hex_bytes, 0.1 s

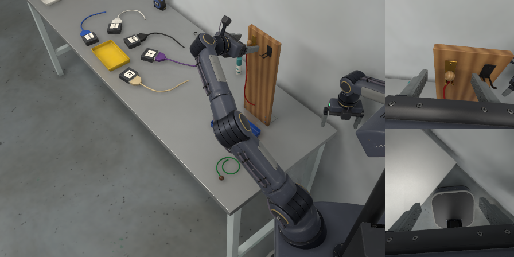R 497 1242 1015, 0 100 0, 99 0 -12, 110. L 144 964 1186, 71 42 56, 62 0 -78, 82. Camera 2167, -4 77 63, 100 5 0

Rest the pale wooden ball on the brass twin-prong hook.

8008008008008008000007FC803744800800800407
